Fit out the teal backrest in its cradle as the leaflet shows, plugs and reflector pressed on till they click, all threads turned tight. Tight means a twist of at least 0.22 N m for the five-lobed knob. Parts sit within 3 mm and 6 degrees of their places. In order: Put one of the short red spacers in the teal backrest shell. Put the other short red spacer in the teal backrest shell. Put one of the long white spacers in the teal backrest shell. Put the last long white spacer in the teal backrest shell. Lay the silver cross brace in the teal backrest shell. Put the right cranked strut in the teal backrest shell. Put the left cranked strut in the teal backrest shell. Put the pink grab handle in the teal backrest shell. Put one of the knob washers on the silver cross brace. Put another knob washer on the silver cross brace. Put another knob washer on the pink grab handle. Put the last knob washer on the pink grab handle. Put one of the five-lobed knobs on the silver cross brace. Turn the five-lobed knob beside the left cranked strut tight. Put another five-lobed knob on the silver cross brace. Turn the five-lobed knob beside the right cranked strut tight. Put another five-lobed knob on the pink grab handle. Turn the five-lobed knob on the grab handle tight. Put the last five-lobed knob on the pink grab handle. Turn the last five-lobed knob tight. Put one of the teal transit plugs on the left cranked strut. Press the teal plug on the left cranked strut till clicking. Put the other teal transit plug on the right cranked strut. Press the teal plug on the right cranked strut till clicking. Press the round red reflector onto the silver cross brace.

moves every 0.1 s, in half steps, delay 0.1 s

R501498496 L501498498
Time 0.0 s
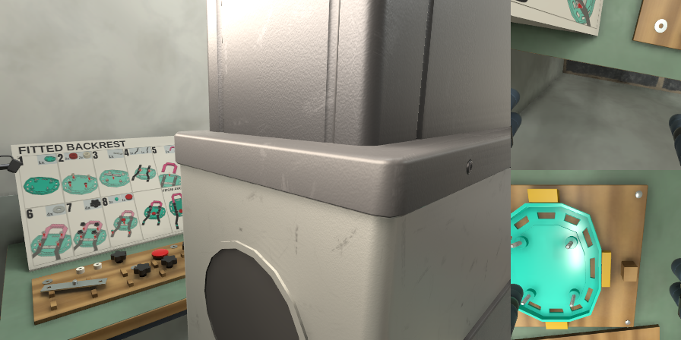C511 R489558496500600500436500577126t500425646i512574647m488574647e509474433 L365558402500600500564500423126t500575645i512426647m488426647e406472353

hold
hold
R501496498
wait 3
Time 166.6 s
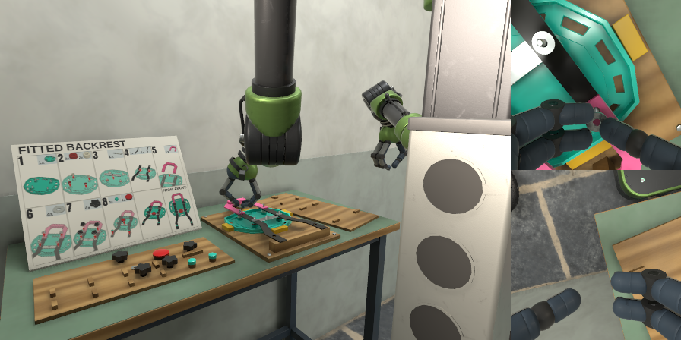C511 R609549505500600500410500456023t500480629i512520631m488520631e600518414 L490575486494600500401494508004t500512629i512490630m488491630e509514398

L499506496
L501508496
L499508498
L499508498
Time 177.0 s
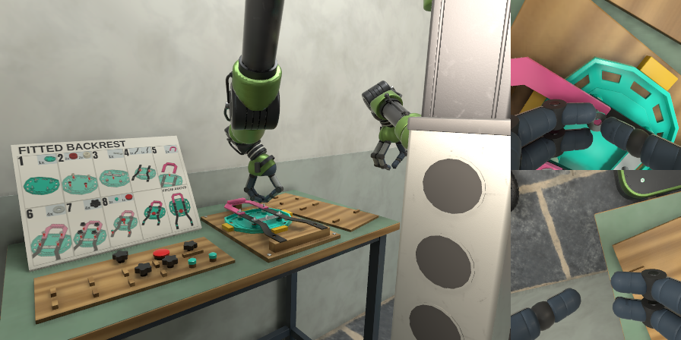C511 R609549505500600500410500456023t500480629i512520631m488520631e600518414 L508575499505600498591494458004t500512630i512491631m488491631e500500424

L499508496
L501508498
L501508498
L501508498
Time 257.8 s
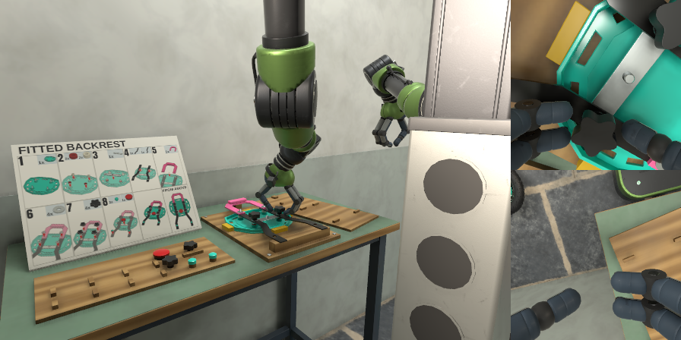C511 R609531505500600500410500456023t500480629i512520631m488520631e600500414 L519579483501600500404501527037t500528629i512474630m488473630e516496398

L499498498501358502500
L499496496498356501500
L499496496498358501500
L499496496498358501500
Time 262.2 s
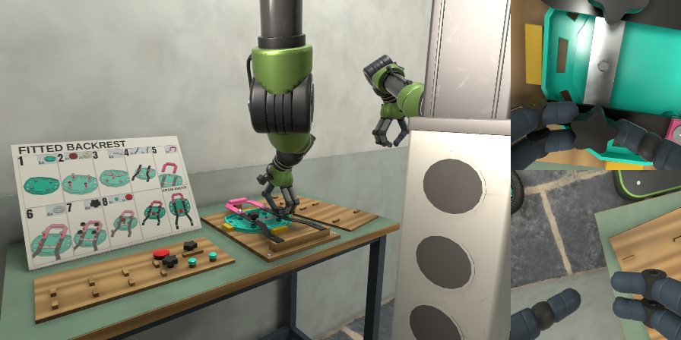C511 R609531505500600500410500456023t500480629i512520631m488520631e600500414 L519579483499600499441500581024t500521628i512478630m488480629e512499388

hold
L501496498502506499500
L501496498502524499500
L502496499502544499500
L502496499503560497500
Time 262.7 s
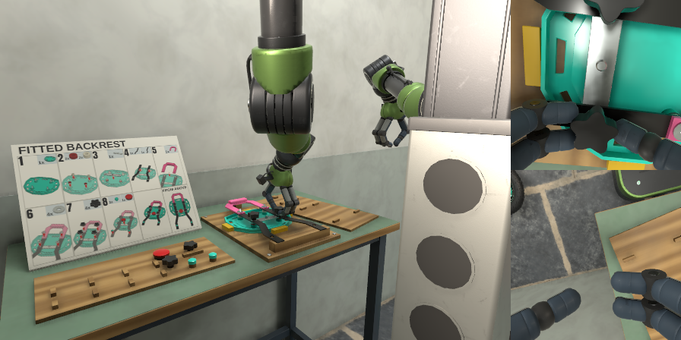C511 R609531505500600500410500456023t500480629i512520631m488520631e600500414 L519579483499600499447500585024t500521628i512478630m488480629e512499387

L502496499503564497500
L499496498504548499500t500483490m500512495
L496496499t500486492i500518491m500509496
hold
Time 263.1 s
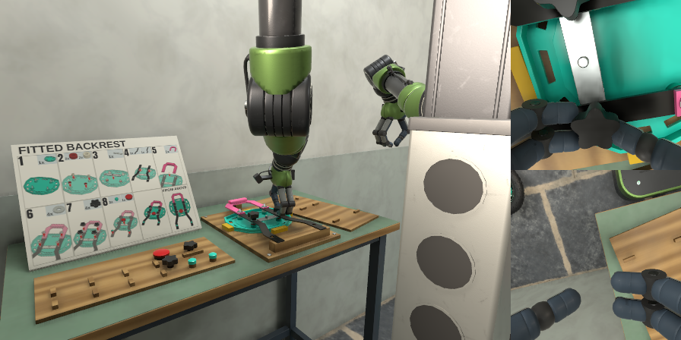C511 R609531505500600500410500456023t500480629i512520631m488520631e600500414 L520579483499600500476500597019t500518626i512478630m488484628e511500384

hold
hold
hold
L499498498500500500500
hold
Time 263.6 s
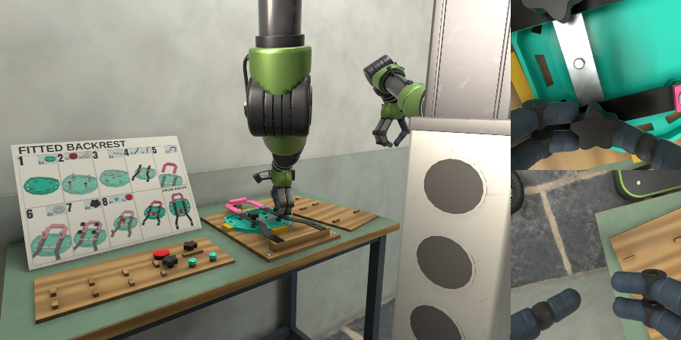C511 R609531505500600500410500456023t500480629i512520631m488520631e600500414 L520579483499600500477500597019t500518626i512479630m488483628e511500384

hold
hold
L499498496500500500500t500487493
hold
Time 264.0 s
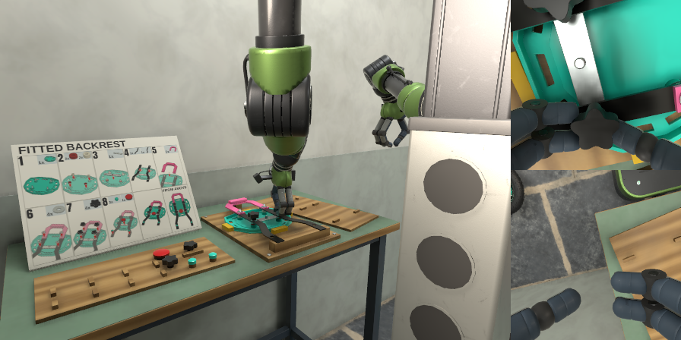C511 R609531505500600500410500456023t500480629i512520631m488520631e600500414 L520579483499600499477501597019t500518626i512479630m488484628e511500384

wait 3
Lt500493497i500509496m500504498
Lt500499500i500501500m500501500
Lt500501500i500499500m500499500
Lt500502500i500498500m500497500
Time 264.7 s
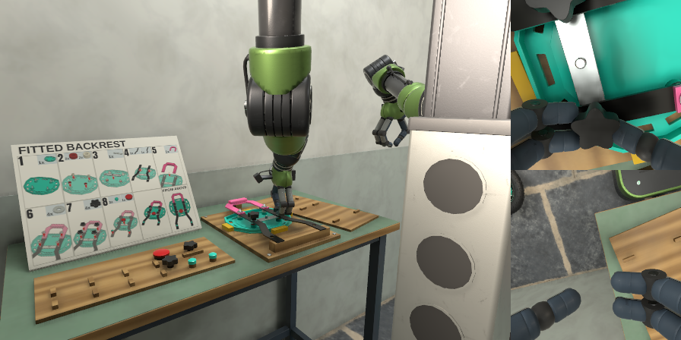C511 R609531505500600500410500456023t500480629i512520631m488520631e600500414 L520579483498600499476501597021t500519627i512478630m488483629e511500384

L499500498t500503500i500497500m500496500
Lt500503500i500497500
Lt500503500
Li500500499
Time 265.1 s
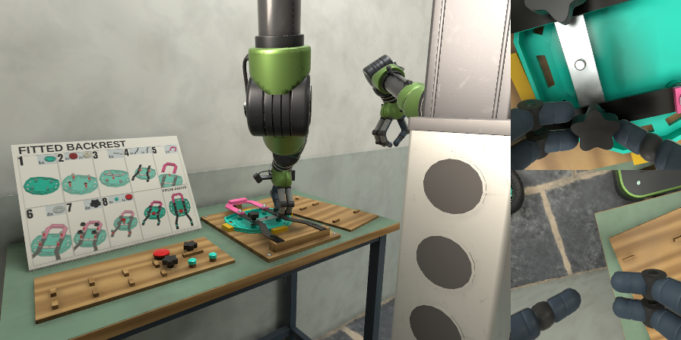C511 R609531505500600500410500456023t500480629i512520631m488520631e600500414 L520579483498600499477501597029t500523627i512474630m488479629e511500384

Lt500502501i500501500m500497501
Lt500502501i500500501m500496501
L496480495501500498500t500502502i500501501m500497501
L490448493503496497500
L466432470503474497500
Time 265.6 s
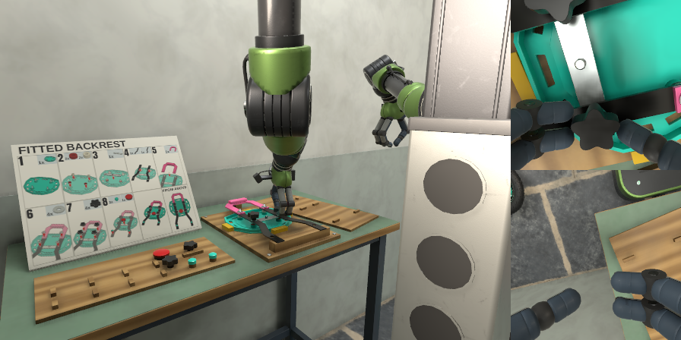C511 R609531505500600500410500456023t500480629i512520631m488520631e600500414 L520578483499600499477501597033t500525629i512475631m488476630e510500383

L434442438502438499500
L406468405500408500500
L390486388500390500500
L384494382500384500500
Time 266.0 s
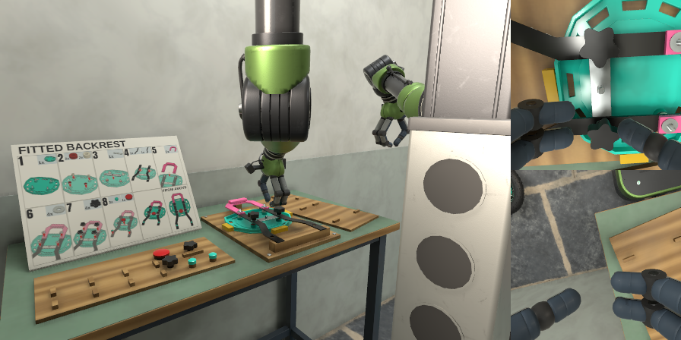C511 R609531505500600500410500456023t500480629i512520631m488520631e600500414 L509569472501600500445500583033t500526629i512475631m488475630e508501371

L384498382501382502500
L384500382499382502500
L384500382499382502500
L384500382499382502500
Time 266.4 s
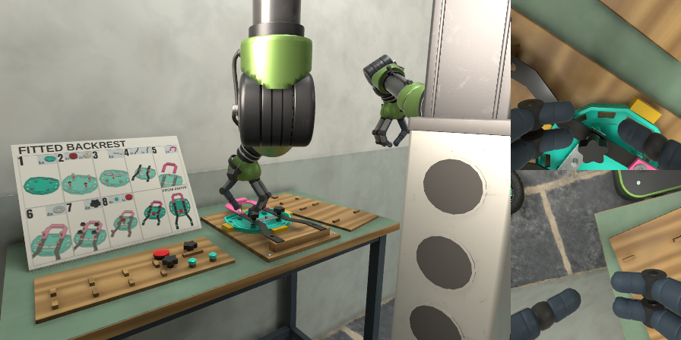C511 R609531505500600500410500456023t500480629i512520631m488520631e600500414 L490569453501600501405501530033t500526629i512475631m488475630e508501361

L384500380499382502500
L384502380498382501500
L386502379498382501500
L392514388498390501500
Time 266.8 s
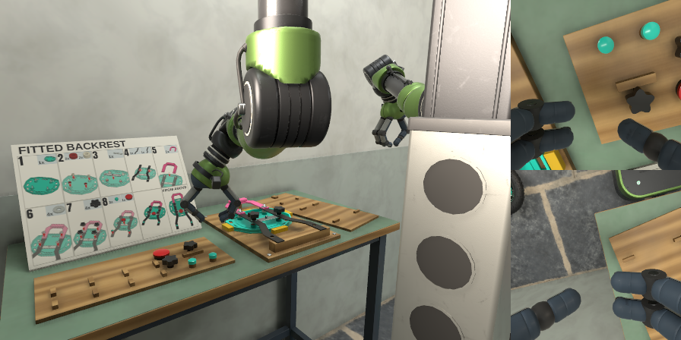C511 R609531505500600500410500456023t500480629i512520631m488520631e600500415 L470569433501600501407501464033t500526629i512476631m488475630e511501357

L407534402496404501500
L431552426496428501500
L459562458498458501500
L482554480499480502500
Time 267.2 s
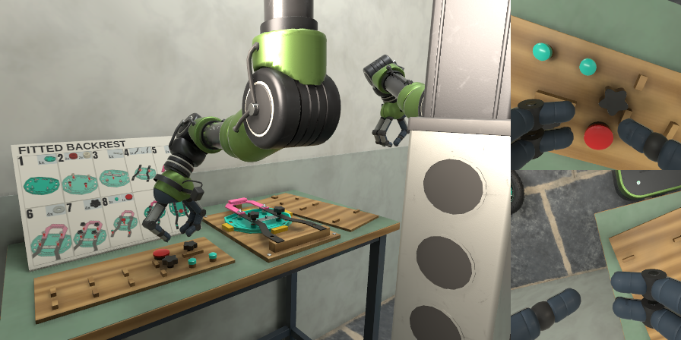C511 R609531505500600500410500456023t500480629i512520631m488520631e600500414 L455574418501600501438501422033t500526629i512476631m488475630e511501361

L496532493
L499512496
L501502498500500500500
hold
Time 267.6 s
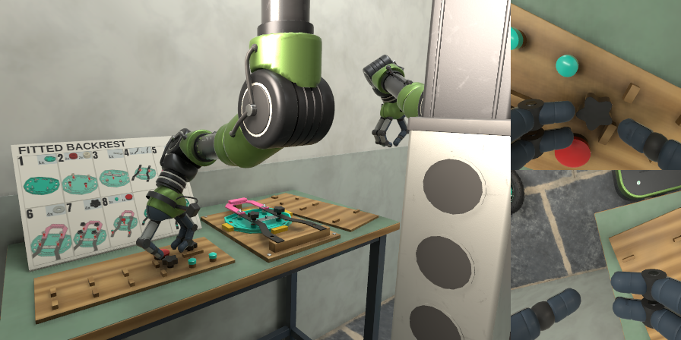C511 R609531505500600500410500456023t500480629i512520631m488520631e600500414 L454580417500600500442500419033t500526629i512476631m488475630e511501362

hold
L501512498
L501526498
L501534498
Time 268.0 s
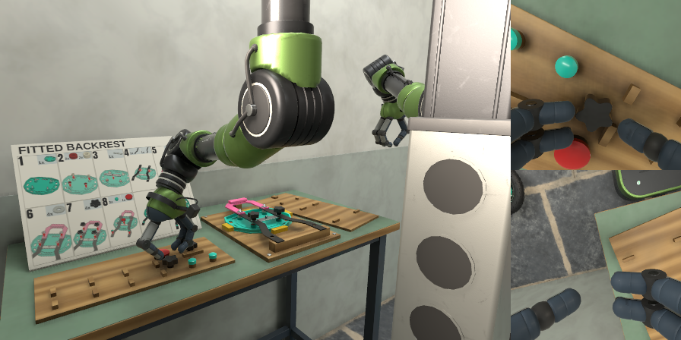C511 R609531505500600500410500456023t500480629i512520631m488520631e600500414 L454582417500600500442500419033t500526629i512476631m488475630e511501362

L501532498
L502520499
L500510500
hold
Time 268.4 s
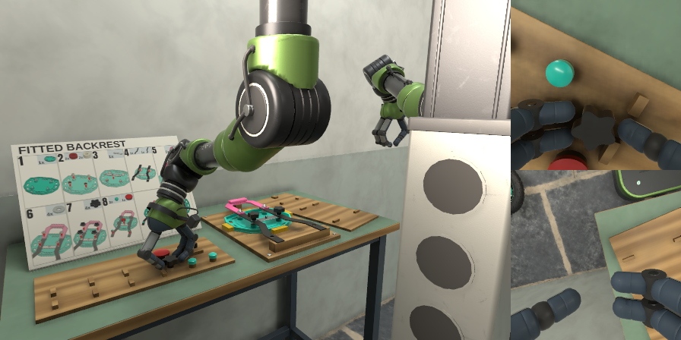C511 R609531505500600500410500456023t500480629i512520631m488520631e600500414 L454586417500600500442500419033t500526629i512476631m488475630e510502363

Lt500496500i500504500m500504500
Lt500495500i500505500m500505500
Lt500495500i500505500
Lt500495500i500505500m500505500
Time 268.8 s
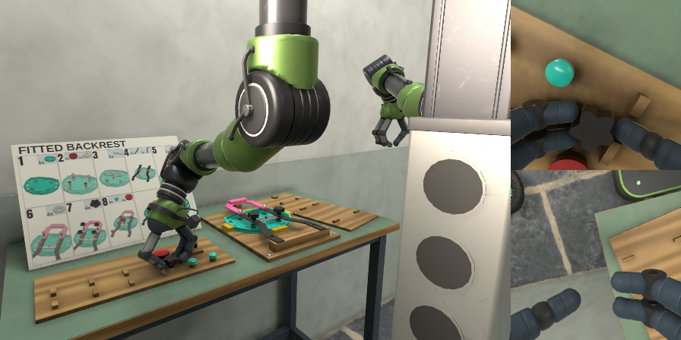C511 R609531505500600500410500456023t500480629i512520631m488520631e600500414 L454586417500600500442500419025t500521630i512480631m488479630e510502364

Lt500495500i500505500m500505500
Lt500499500i500505500m500505500
Lt500501500i500506500m500505500
Lt500497498i500502498m500501499
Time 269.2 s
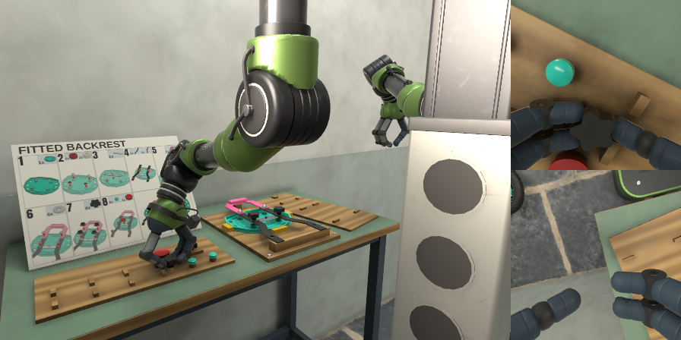C511 R609531505500600500410500456023t500480629i512520631m488520631e600500414 L454586417500600500442500419019t500520630i512484632m488484631e510502364

L501500498t500493497i500502498m500501499
Lt500490495i500503497m500503498
Li500505498m500504498
L501496498i500506497m500505497
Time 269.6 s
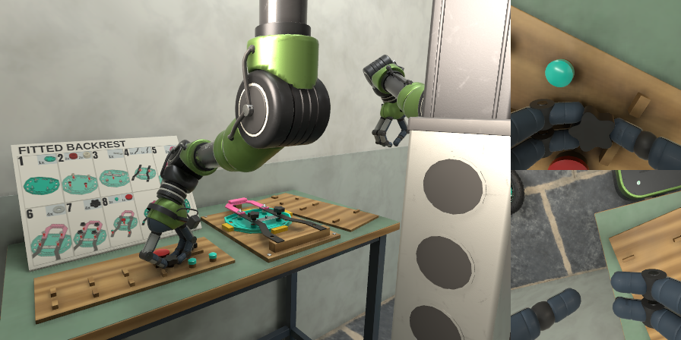C511 R609531505500600500410500456023t500480629i512520631m488520631e600500414 L454586417500600500442500419017t500517629i512483631m488483631e510502364

L501494498t500494497
hold
hold
hold
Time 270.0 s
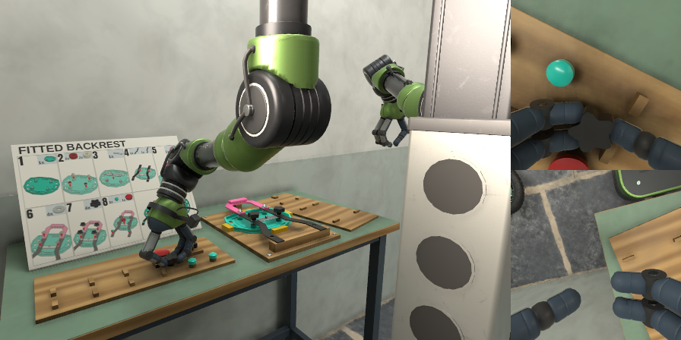C511 R609531505500600500410500456023t500480629i512520631m488520631e600500414 L454586417500600500442500419017t500517628i512483631m488483630e510502363

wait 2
L500460500500498500500
L504424505500492500500
L516402527507466502500
L531410549517436501500
L542440571534410503500
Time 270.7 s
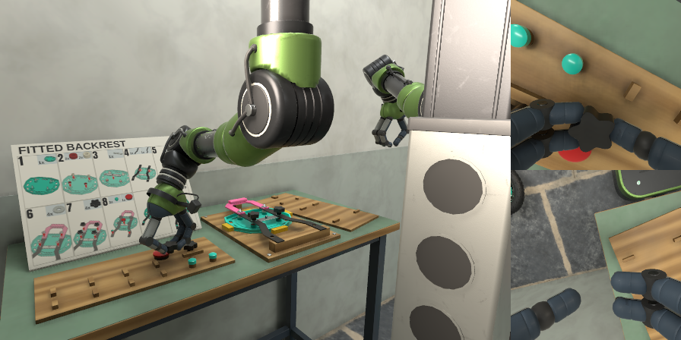C511 R609531505500600500410500456023t500480629i512520631m488520631e600500414 L455574419499600502450502413017t500517628i512483631m488483630e510501362

L548468580546396501500
L549490584549382498500
L551498581546372493500
L544500571532382487500
